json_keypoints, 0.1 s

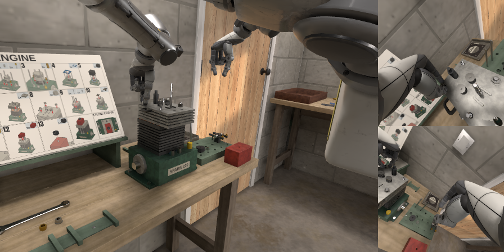R 591 -248 352, 0 0 -100, 100 0 0, 12, tips 15 31 134, 17 70 135, 7 47 80, -11 43 71. L 697 16 255, 0 1 -100, -94 34 1, 3, tips 16 -37 133, 17 -65 135, 7 -47 72, -11 -45 63. Base. Camera 42 512 422, 64 -71 -29, -73 -68 6
{"right": {"points": [591.0, -248.1, 471.6, 575.5, -247.6, 351.5, 607.5, -247.7, 351.6], "thumb": [15.3, 30.7, 134.2], "index": [16.6, 70.4, 135.5], "middle": [6.7, 47.5, 80.3], "ring": [-10.5, 43.2, 71.0]}, "left": {"points": [697.5, 13.9, 374.7, 686.3, 19.5, 254.8, 707.6, 11.8, 254.6], "thumb": [16.4, -37.0, 133.5], "index": [16.8, -64.6, 135.3], "middle": [7.1, -47.2, 71.7], "ring": [-10.7, -44.7, 62.9]}, "base": [0.0, 0.0, 0.000]}

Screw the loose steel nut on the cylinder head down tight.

{"right": {"points": [591.1, -247.8, 472.1, 575.5, -247.5, 352.0, 607.7, -247.6, 352.2], "thumb": [15.3, 30.2, 134.4], "index": [16.6, 70.2, 135.2], "middle": [6.6, 47.5, 80.4], "ring": [-10.6, 43.4, 70.8]}, "left": {"points": [697.1, 16.6, 373.9, 689.1, 23.5, 254.0, 703.5, 9.6, 253.9], "thumb": [16.4, -43.1, 132.0], "index": [18.4, -55.7, 132.2], "middle": [7.1, -47.2, 69.7], "ring": [-10.6, -44.9, 61.9]}, "base": [0.1, 0.1, 0.001]}
